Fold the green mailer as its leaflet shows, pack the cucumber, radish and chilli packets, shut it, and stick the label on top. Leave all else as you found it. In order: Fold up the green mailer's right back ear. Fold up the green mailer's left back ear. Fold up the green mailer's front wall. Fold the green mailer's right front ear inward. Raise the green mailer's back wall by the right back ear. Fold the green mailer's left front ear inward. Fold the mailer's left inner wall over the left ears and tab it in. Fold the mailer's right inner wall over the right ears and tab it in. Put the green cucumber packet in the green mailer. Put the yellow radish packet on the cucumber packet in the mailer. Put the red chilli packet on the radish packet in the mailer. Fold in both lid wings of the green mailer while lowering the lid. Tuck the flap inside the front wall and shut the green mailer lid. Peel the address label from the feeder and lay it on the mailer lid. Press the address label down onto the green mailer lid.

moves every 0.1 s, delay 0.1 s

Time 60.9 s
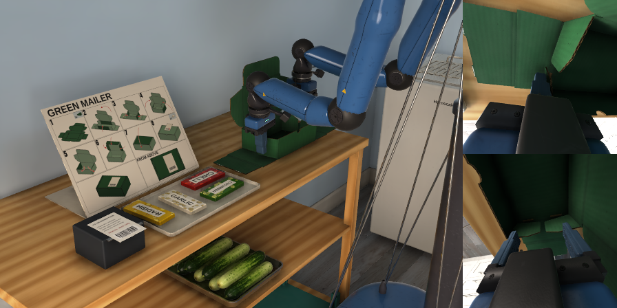C523 R559663719500600500425500566087e630616684 L523675671507599511566487574000e572619605

L516501519501500498500
L519501513502500498500
L520501508502500498500
L520501504
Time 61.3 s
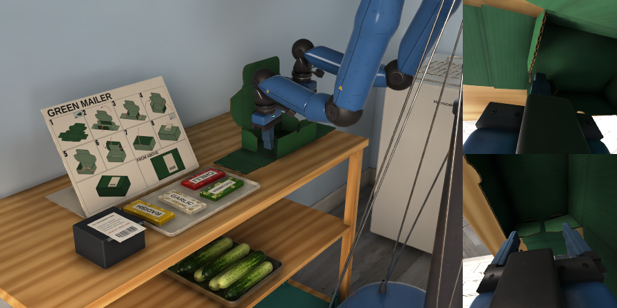C523 R559663719500600500425500566087e629616684 L530675679510599511565485574000e572618608

L517501501501500499500
L509501500
L501499501
L493491503501500502500
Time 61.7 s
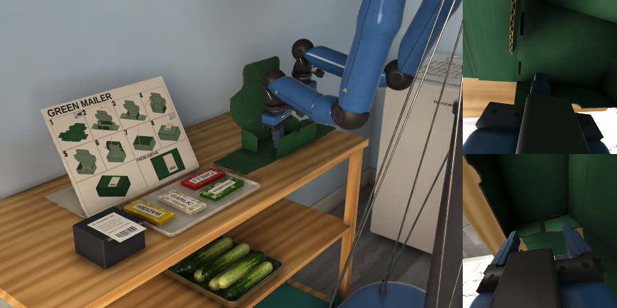C523 R559663719500600500425501566087e629616684 L538675679511599513565483574000e575619605

L486481503502499505500
L479469501503498508500
L471463498503498511500
L465472488501499510500
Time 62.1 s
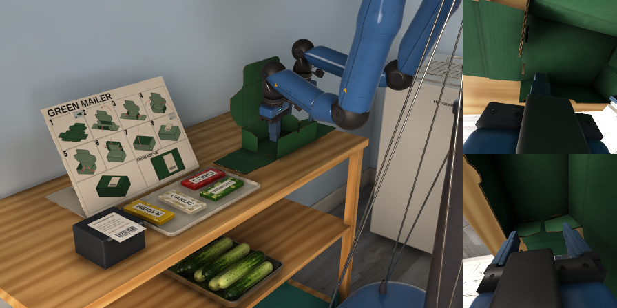C523 R559663719500600500425501566087e629616684 L531664679501598517565486574000e575619605

L461485478499500508500
L459497471497500506500
L460506467495500504500
L462514466494500501500
